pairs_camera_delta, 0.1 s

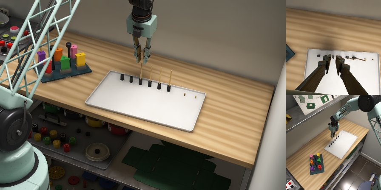R -4 -181 1959, 1 70 71, 92 28 -28, 22. Base. Camera 1987, 7 -82 -57

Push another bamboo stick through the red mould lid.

position x=-1 y=+19 z=+14 rotation rx=+0.2 ry=+0.1 rz=-0.1 | base forward=+0 left=+0 turn_left=+0.0
